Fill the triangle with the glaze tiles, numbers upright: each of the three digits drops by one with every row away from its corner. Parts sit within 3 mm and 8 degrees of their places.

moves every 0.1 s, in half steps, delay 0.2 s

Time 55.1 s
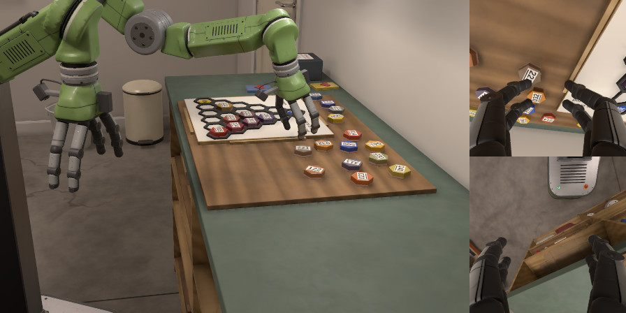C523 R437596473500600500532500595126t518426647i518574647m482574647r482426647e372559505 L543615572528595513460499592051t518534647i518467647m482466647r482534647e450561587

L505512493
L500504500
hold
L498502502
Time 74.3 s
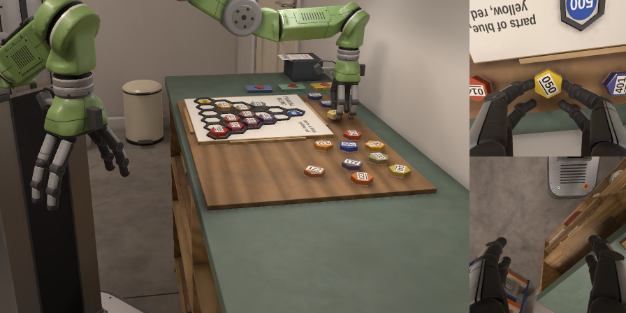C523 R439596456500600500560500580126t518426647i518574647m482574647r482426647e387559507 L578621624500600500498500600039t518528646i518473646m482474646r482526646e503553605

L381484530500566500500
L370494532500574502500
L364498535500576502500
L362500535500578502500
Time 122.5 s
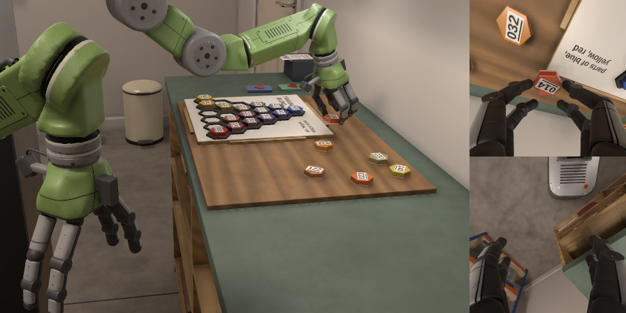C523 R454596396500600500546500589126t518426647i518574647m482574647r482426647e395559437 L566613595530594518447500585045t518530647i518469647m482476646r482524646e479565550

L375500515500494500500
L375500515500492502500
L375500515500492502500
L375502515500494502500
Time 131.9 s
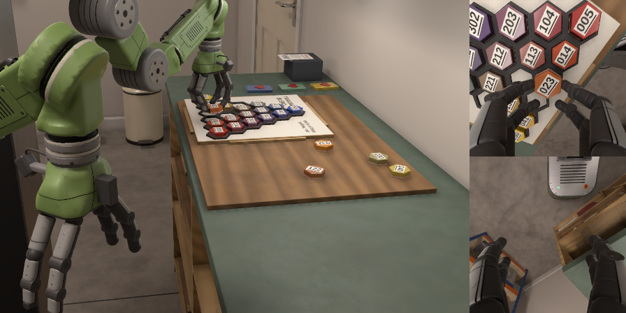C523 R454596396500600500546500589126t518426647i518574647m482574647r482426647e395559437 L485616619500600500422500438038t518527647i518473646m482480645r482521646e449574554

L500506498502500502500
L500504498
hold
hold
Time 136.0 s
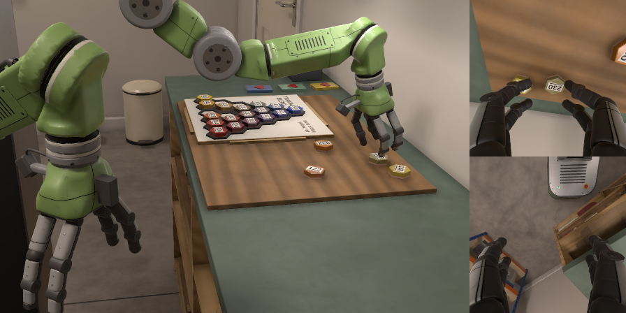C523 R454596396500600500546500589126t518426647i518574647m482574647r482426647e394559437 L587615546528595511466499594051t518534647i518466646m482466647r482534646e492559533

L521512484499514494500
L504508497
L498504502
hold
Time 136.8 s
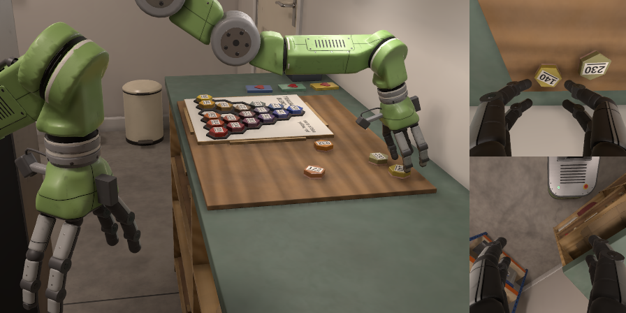C523 R454596396500600500546500589126t518426647i518574647m482574647r482426647e394559437 L598619537534594504488500599051t518534647i518466646m482466647r482534646e500552531

hold
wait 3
L496512499
L496524499
L496522499500502500500
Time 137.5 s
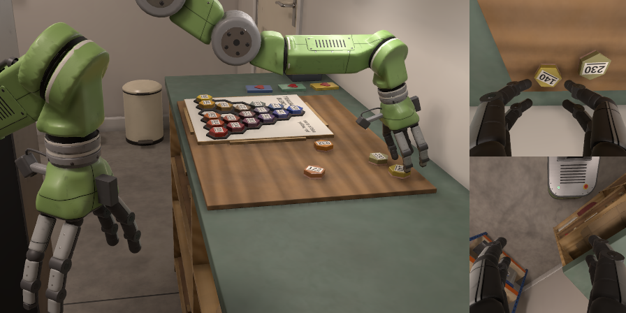C523 R454596396500600500546500589126t518426647i518574647m482574647r482426647e394559437 L598619537534594504488500599051t518534647i518466646m482466647r482534646e500552532

L498512500t500497500i500503500m500503500r500497500
Lt500495500i500505500m500505500r500495500
Lt500495500
Lt500498500i500502500m500502500r500498500
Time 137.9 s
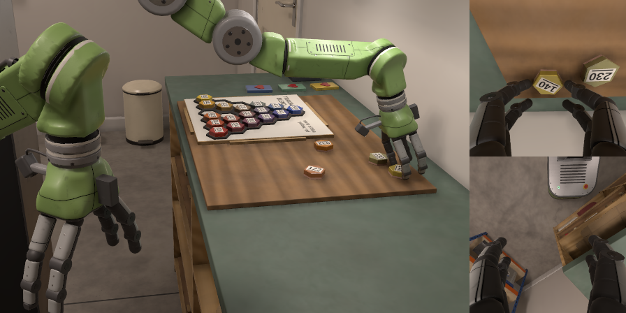C523 R454596396500600500546500589126t518426647i518574647m482574647r482426647e394559437 L598624537534594504489500599051t518533647i518467647m482466647r482533646e501551532

Lt500497499i500505499m500504499r500496499
Lr500497499
Lt500495499i500507499m500505499r500495499
L498486498
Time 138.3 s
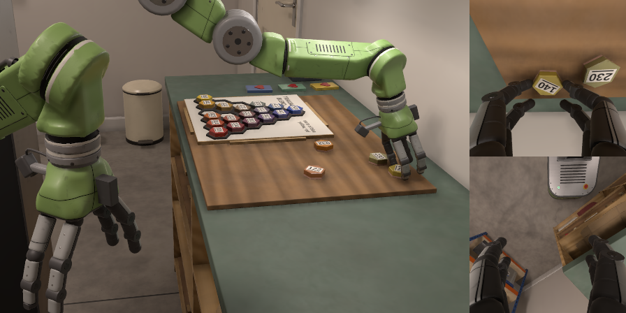C523 R454596396500600500546500589126t518426647i518574647m482574647r482426647e394559437 L598624537534594504489500599046t518530647i518469647m482472646r482528646e501551532

L496472501r500498500
L489460508500498500500
L479458518500496500500
L459460544500494500500
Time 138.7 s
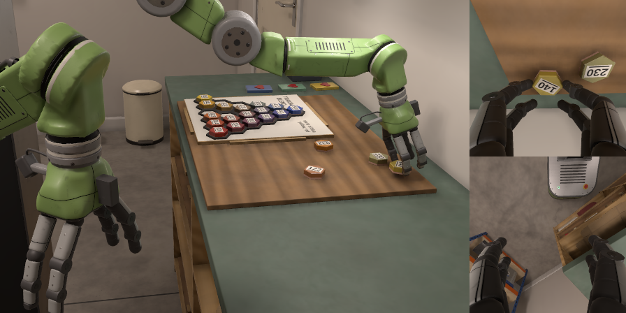C523 R454596396500600500546500589126t518426647i518574647m482574647r482426647e394559437 L598621537534594504489500599045t518530647i518469647m482475646r482525646e500552532

L437468568500490500500
L420482588500488500500
L412492597500486500500
L409498602500486500500
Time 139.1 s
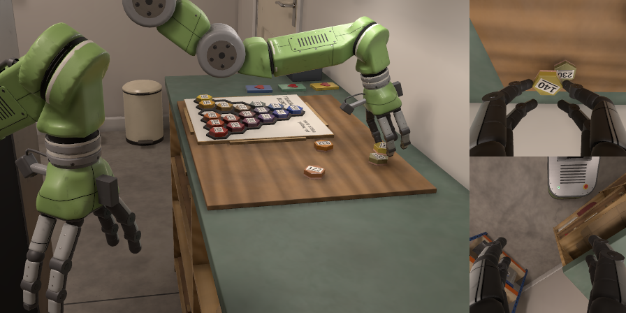C523 R454596396500600500546500589126t518426647i518574647m482574647r482426647e394559437 L591614546534594505484500599045t518530647i518469647m482475646r482525646e492559535

L409500602500486502500
L410500600500484502500
L410500600500484502500
L409500602500484502500
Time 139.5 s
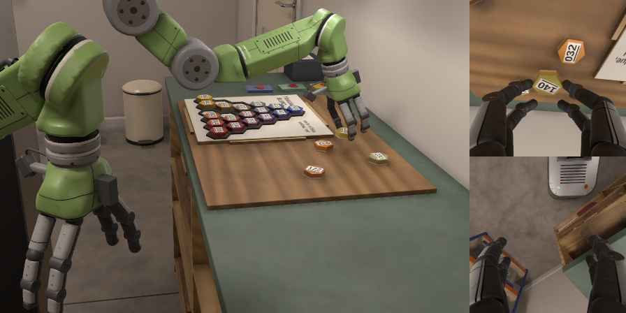C523 R454596396500600500546500589126t518426647i518574647m482574647r482426647e395559437 L570613570534594509473501596045t518530647i518469647m482475646r482525646e478568541

L409500602502486502500
L409500602502486500500
L409500602500484500500
L409498602500484502500e470510524
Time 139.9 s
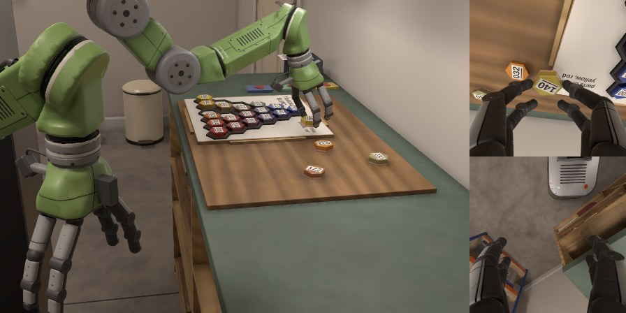C523 R454596396500600500546500589126t518426647i518574647m482574647r482426647e395559437 L551613591532594512463500593045t518530647i518469647m482475646r482525646e467572546

L409498600502484502500e474506525
L409500600500486502500e476502527
L410498600500486502500e479496532
L409498600500484502500e480494534
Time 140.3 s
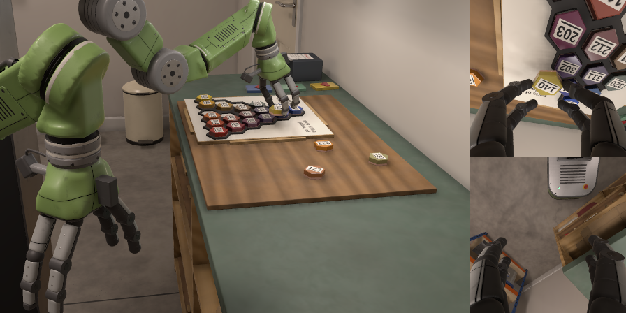C523 R454596396500600500546500589126t518426647i518574647m482574647r482426647e395560437 L532613613531594516453501588045t518530647i518469647m482475646r482525646e460574551

L410498600502484500500e480492536
L409498600502484500500e481488542
L410500598500486502500e484484546
L419500588500486502500e486484547
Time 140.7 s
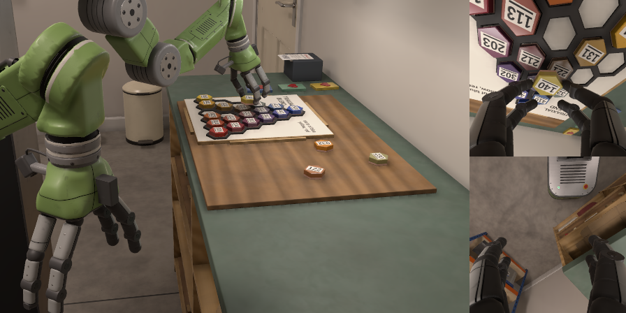C523 R454596396500600500546500589126t518426647i518574647m482574647r482426647e395560437 L513613635529594519444501583045t518530647i518469647m482475646r482525646e455572559

L431502576502488500500
L452504549502492500500
L474504527
L491506508
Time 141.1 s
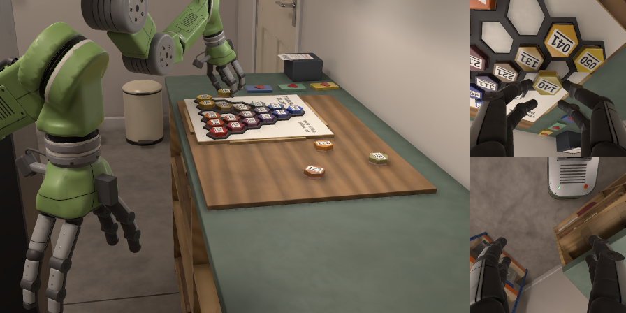C523 R454596396500600500546500589126t518426647i518574647m482574647r482426647e395560437 L497614653527594521437501577045t518530647i518469647m482475646r482525646e452569569

L498506500
L500506498
L498504498
hold
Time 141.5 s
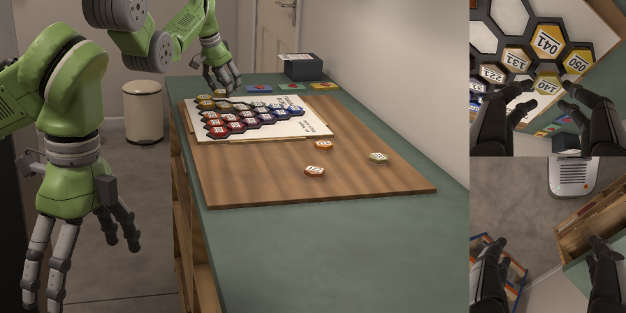C523 R454596396500600500546500589126t518426647i518574647m482574647r482426647e395560437 L496616655527594522436500577045t518530647i518469647m482475646r482525646e451569571

hold
L500498498
hold
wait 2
L500502498
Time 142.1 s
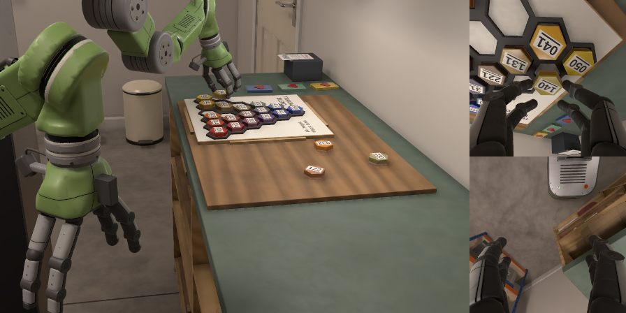C523 R454596396500600500546500589126t518426647i518574647m482574647r482426647e395560437 L496616655527594522436500577045t518530647i518469647m482475646r482525646e451569570

L499508496500502500500
L499512496
L500514498t500497499i500505499
L500512498t500499500i500502500
L498508498t500501500i500499500m500499500r500501500
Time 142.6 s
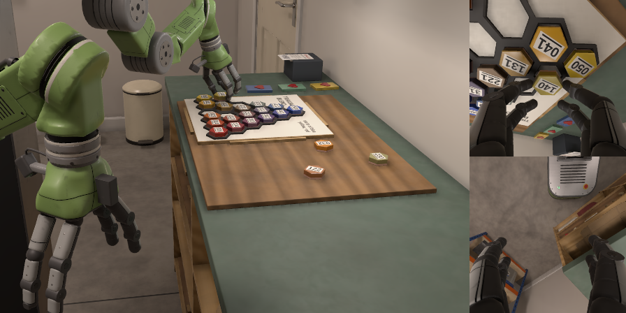C523 R454596396500600500546500589126t518426647i518574647m482574647r482426647e395560437 L496618655527594522437500577045t518530647i518469647m482475646r482525646e451569570

Lt500501500i500498500m500498500r500502500
Lt500502500i500498500m500497500r500503500
Lt500503500i500497500m500497500r500503500
Lt500503500i500496500m500497500r500503500
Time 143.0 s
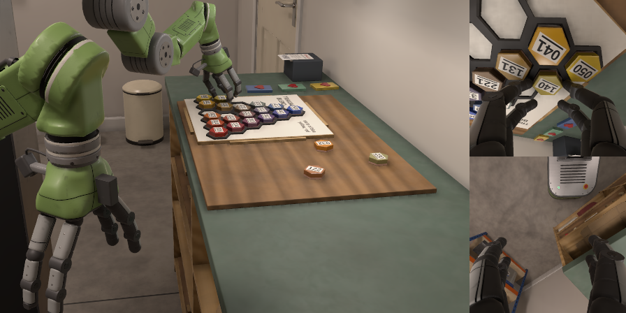C523 R454596396500600500546500589126t518426647i518574647m482574647r482426647e395560437 L496620655527594522437500577047t518531647i518468647m482475646r482525646e451569570

hold
L498488498t500502500i500496500m500498500r500502500
L499476496t500502500
L504468491500504500500t500501500m500498500r500502500
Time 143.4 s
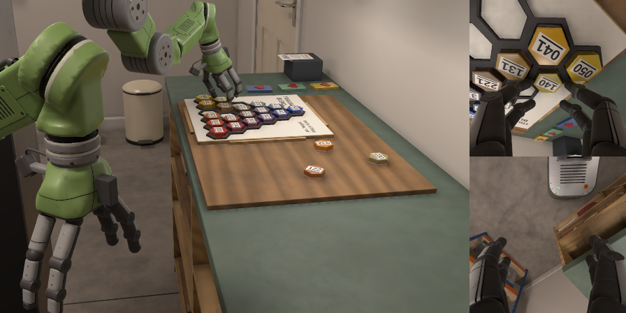C523 R454596396500600500546500589126t518426647i518574647m482574647r482426647e395560437 L496620655527594522437500577052t518534647i518466647m482472646r482528646e451569570

L516468479500508500500t500499500i500502500m500496501r500503501
L538478452500518500500r500504501
L559492424500528500500i500503500
L578498402500536500500m500498500
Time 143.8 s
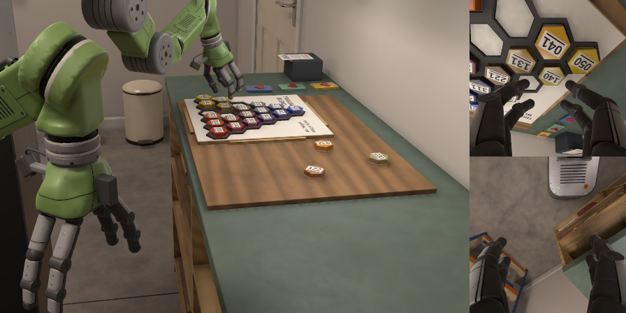C523 R454596396500600500546500589126t518426647i518574647m482574647r482426647e395560437 L498615653527594521439500579056t518535647i518463647m482469646r482531646e452569569

L586498393500540500500
L587498388500542500500
L587500386498542498500
L585498389498542498500
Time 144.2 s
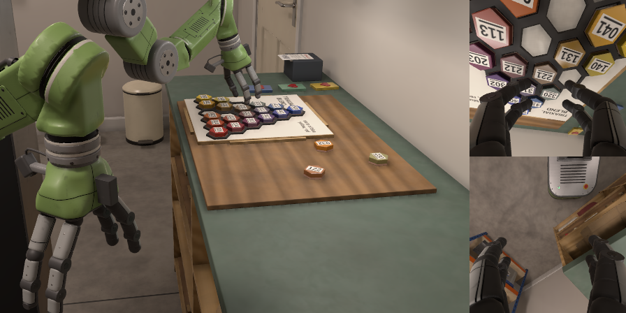C523 R454596396500600500546500589126t518426647i518574647m482574647r482426647e395560437 L513614634531594515459499591053t518534647i518466647m482466647r482534647e454572561

L585498389498542498500
L585498389500540498500
L585498389500540498500
L585500389498542500500
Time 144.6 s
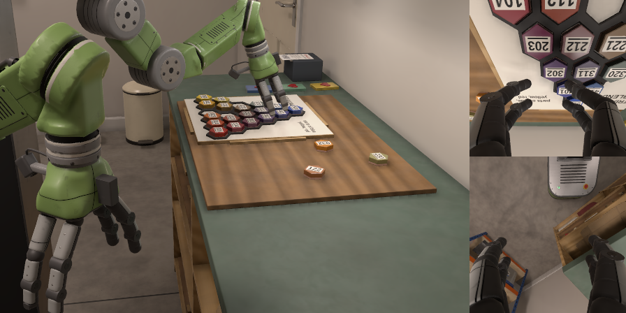C523 R454596396500600500546500589126t518426647i518574647m482574647r482426647e395560437 L530614613534594505485500599053t518534647i518466647m482466646r482534647e459573553

L584504391498542500500
L575508401500538498500
L563512413500532498500
L542514441498522498500
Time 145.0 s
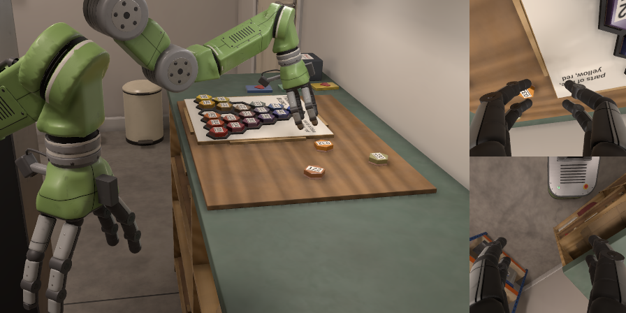C523 R454596396500600500546500589126t518426647i518574647m482574647r482426647e395560437 L551615586533594494519500598052t518534647i518466647m482466646r482534647e467572549

L521514470498510498500
L506512489500504498500
hold
L498500500
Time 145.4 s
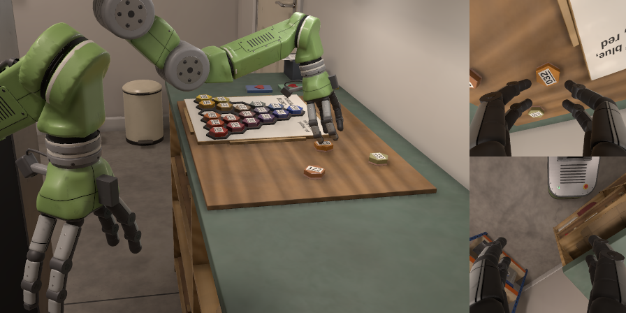C523 R454596396500600500546500589126t518426647i518574647m482574647r482426647e395560437 L561618572531594488535500593052t518534647i518466647m482466646r482534647e472570547

hold
hold
hold
L496512501t500498500i500502500m500501500r500498500
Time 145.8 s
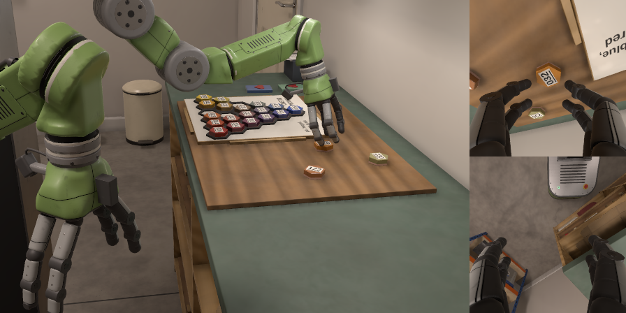C523 R454596396500600500546500589126t518426647i518574647m482574647r482426647e395560437 L561619572532594488536500593052t518534647i518466647m482466646r482534647e472570546

L494524503t500495499i500506499m500506499r500494499
L494522503t500497500i500502500m500502500r500498500
L498512500t500495500i500505500m500505500r500495500
L498506498t500495500i500505500m500504500r500496500
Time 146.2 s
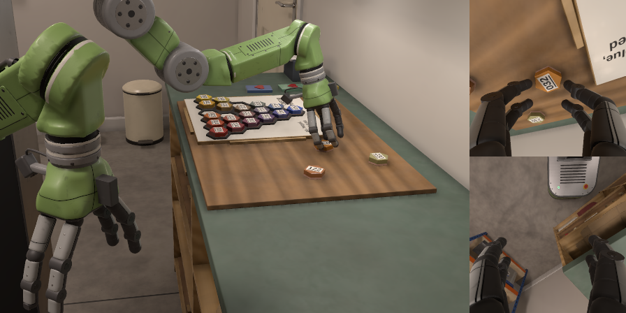C523 R454596396500600500546500589126t518426647i518574647m482574647r482426647e395560437 L561622572532594488536500593049t518532647i518467647m482467646r482532647e472571546

L498500498t500495500m500504500r500495500
L496486499t500499500i500501500m500501500r500499500
L496474501500498500500t500497499i500505499m500504499r500496499
L491462506500494500500
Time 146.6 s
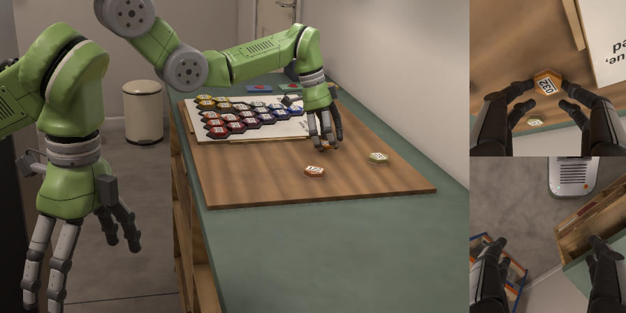C523 R454596396500600500546500589126t518426647i518574647m482574647r482426647e395560437 L561624572532594488536500593040t518527647i518472647m482472646r482527646e472571546

L480456514500488500500t500495499i500507499m500504500r500496499
L455460535500474500500
L431468555500460500500r500498500
L413482571500448500500m500501500
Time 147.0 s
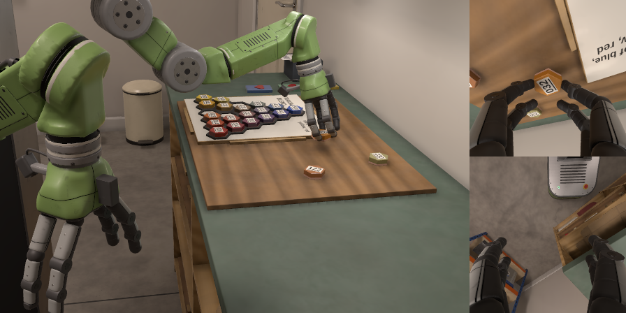C523 R454596396500600500546500589126t518426647i518574647m482574647r482426647e395560437 L559617574533594489532500595039t518527646i518472647m482475645r482524646e470571546

L403492579500440500500
L397498582500436500500
L397500582500436500500
L399500582500438502500
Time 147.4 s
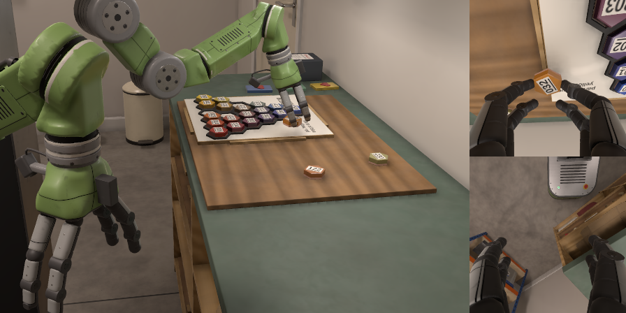C523 R454596396500600500546500589126t518426647i518574647m482574647r482426647e395560437 L540613591535594503491500600038t518527647i518472647m482477646r482522646e459575545

L397500582500438502500
L395500582500436502500
L393500583500436502500
L393500581500436502500
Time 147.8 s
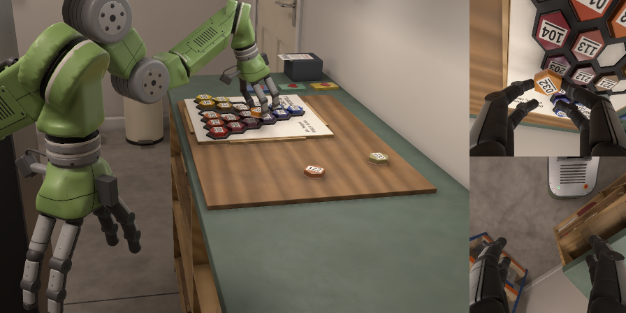C523 R454596396500600500546500589126t518426647i518574647m482574647r482426647e395560437 L521613606531594516453500588038t518527647i518472647m482477646r482522646e450577544

L394502578500438502500
L403504573500442502500
L418504562502452500500
L443506543502466502500
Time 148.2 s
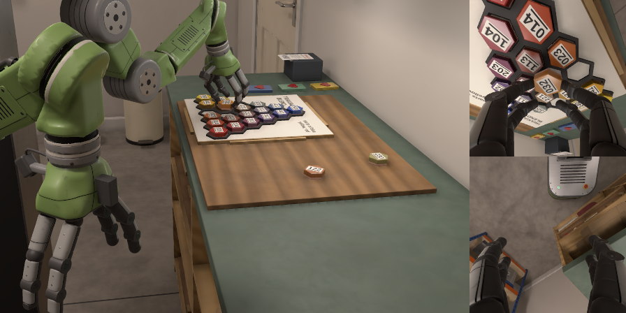C523 R454596396500600500546500589126t518426647i518574647m482574647r482426647e395560437 L496613625519594528416501554038t518527647i518472647m482477646r482522646e446578545

L469506522500482502500
L487508508500492502500
L496508501
L500506498
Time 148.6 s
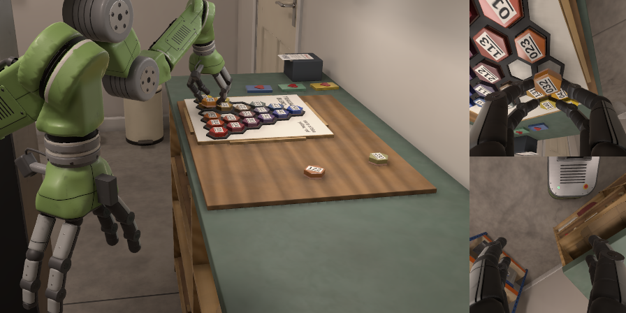C523 R454596396500600500546500589126t518426647i518574647m482574647r482426647e395560437 L486615633512594532406500535038t518527647i518472647m482477646r482522646e445578548

L498504498
hold
hold
hold
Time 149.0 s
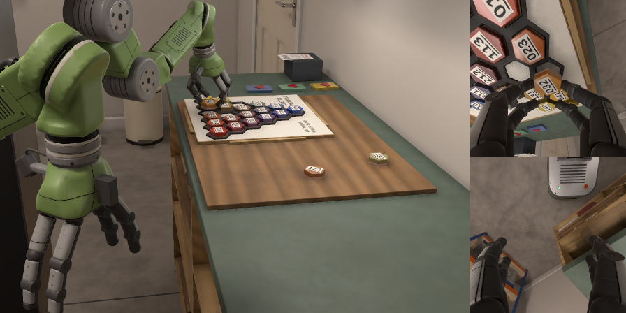C523 R454596396500600500546500589126t518426647i518574647m482574647r482426647e395560437 L486616633511594532406500534038t518527647i518472647m482477646r482522646e445578547

L500510498
L498522498500502498500t500497499i500505499
L498520498t500499500i500502500
L498512498t500501500i500499500m500499500r500501500
Lt500501500m500498500r500502500
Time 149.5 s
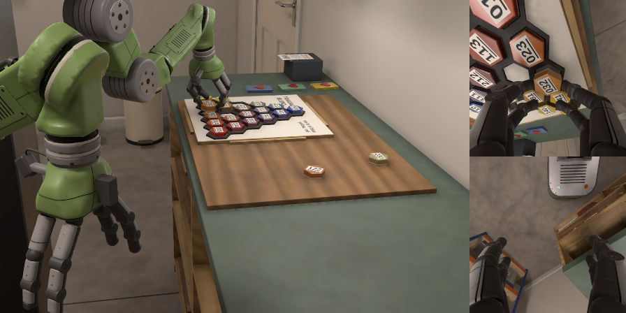C523 R454596396500600500546500589126t518426647i518574647m482574647r482426647e395560437 L486619633512594532406500535039t518527647i518472647m482477646r482522646e444578547

Lt500502500i500498500m500497500r500503500
Lt500502500i500497500m500497500r500503500
Lt500504500i500495500m500496500r500504500
Lt500503500i500494500
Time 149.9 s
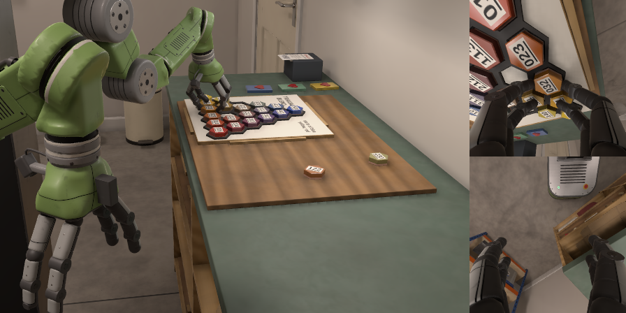C523 R454596396500600500546500589126t518426647i518574647m482574647r482426647e395560437 L486620633512594532406501535041t518529647i518472647m482475646r482523646e444579546

Li500494500
L498496498t500502500i500493500m500496500r500505500
L498486498t500502500i500494500m500495501r500506501
L500474498i500499500r500506501
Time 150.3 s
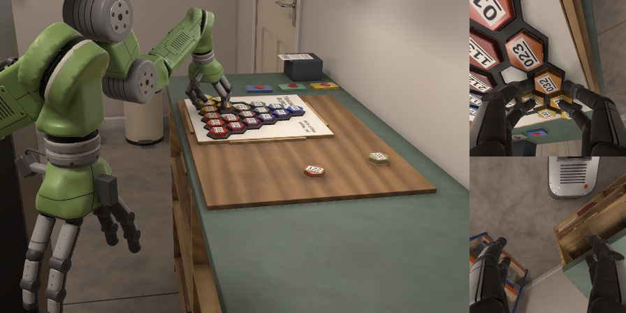C523 R454596396500600500546500589126t518426647i518574647m482574647r482426647e395560437 L486620633512594532406501535049t518532647i518467647m482472646r482527646e444579546

L506468491i500502500
L518470474500498500500i500503500m500498500
L540480450500492500500
L559494424500490502500r500501500
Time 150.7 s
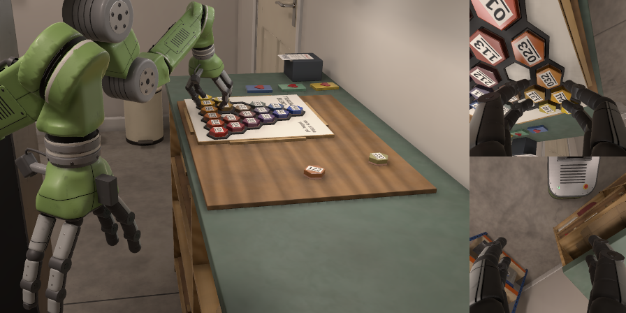C523 R454596396500600500546500589126t518426647i518574647m482574647r482426647e395560437 L486616632512594532406500535054t518534647i518463647m482467647r482533647e444578547

L574500407500488500500i500501500
L581500398500486500500
L581498396500486500500
L578498394500486498500
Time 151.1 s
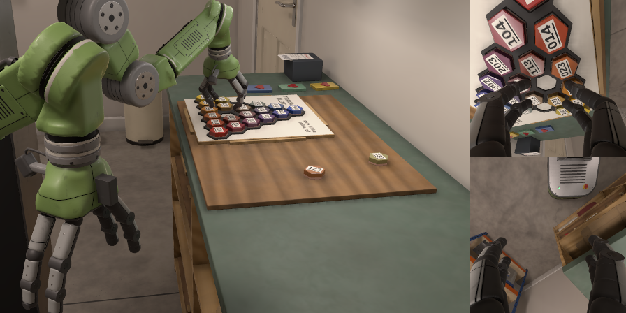C523 R454596396500600500546500589126t518426647i518574647m482574647r482426647e395560437 L498614618510594533404500528053t518534647i518465647m482466647r482534647e445579541

L576500393498486498500
L573500389498486498500
L571500387498486498500
L569498388498486498500
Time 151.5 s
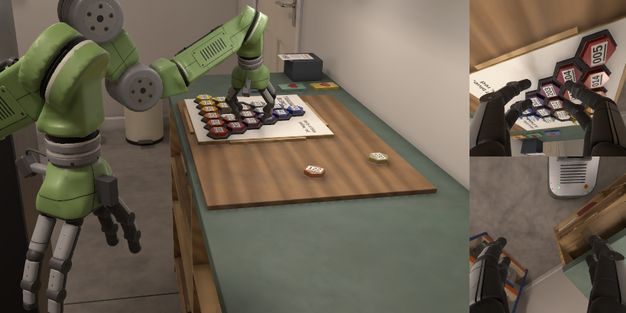C523 R454596396500600500546500589126t518426647i518574647m482574647r482426647e395560437 L515614595506594535402500518052t518534647i518466647m482466647r482534647e448579536

L566498384498486500500
L564500383498486500500
L560502381498486498500
L556504384498486498500
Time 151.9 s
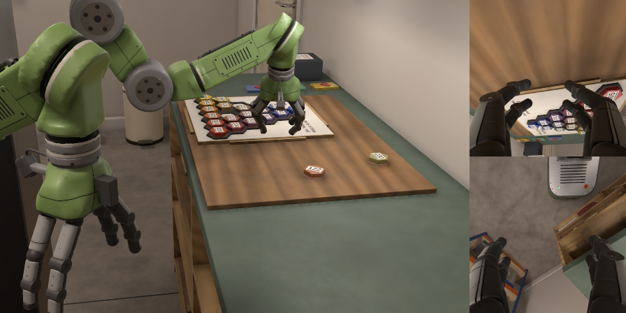C523 R454596396500600500546500589126t518426647i518574647m482574647r482426647e395560437 L528614574503594535400500508052t518534647i518466647m482466647r482534647e457577533

L550510393498488498500
L539514412498490500500
L524516445498494500500
L511514474
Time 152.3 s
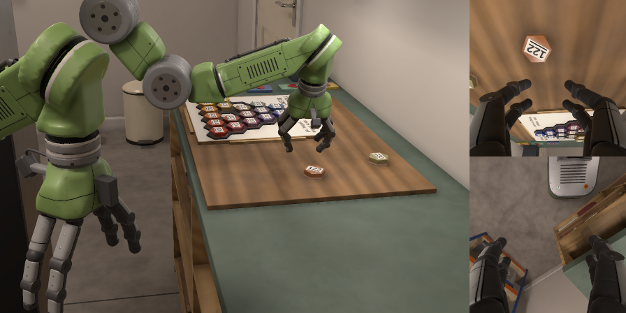C523 R454596396500600500546500589126t518426647i518574647m482574647r482426647e395560437 L542615546499594535400500496052t518534647i518466647m482466647r482534647e468574527

L501512492498500498500
hold
hold
L498500500
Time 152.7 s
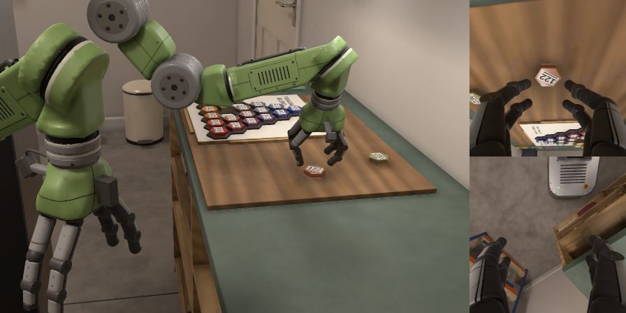C523 R454596396500600500546500589126t518426647i518574647m482574647r482426647e395560437 L546618538497594535400499493052t518534647i518466647m482466647r482534647e472573525

hold
hold
hold
hold
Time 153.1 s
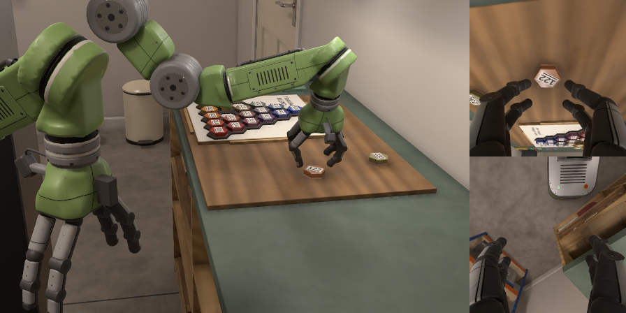C523 R454596396500600500546500589126t518426647i518574647m482574647r482426647e395560437 L546619538498594534400500493052t518534647i518466647m482466647r482534647e472573525

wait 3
L498512502
L499524504
L498524502
L498514500t500497500i500503500m500503500r500497500
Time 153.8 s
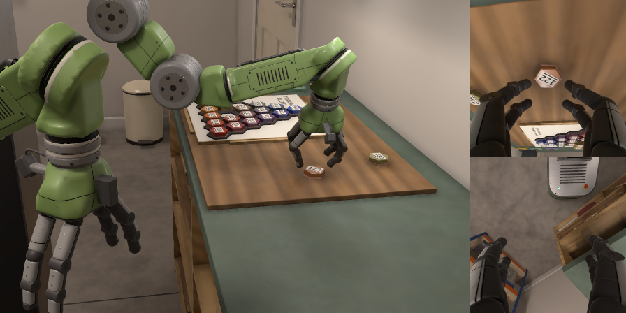C523 R454596396500600500546500589126t518426647i518574647m482574647r482426647e395560437 L546620539498594534400500493052t518534647i518466647m482466647r482534647e472573525

Lt500494500i500505500m500505500r500495500
L498500500i500505500m500505500
Lt500497499i500503499m500503499
Lt500497499i500506499m500504499r500496499
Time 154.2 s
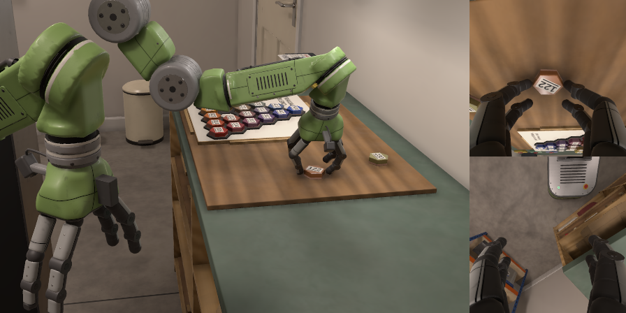C523 R454596396500600500546500589126t518426647i518574647m482574647r482426647e395560437 L546624539497594534400500493050t518533647i518467647m482467647r482533647e471574525

hold
Lt500495499i500507499m500504499r500495499
L498488498
L496474501r500498500
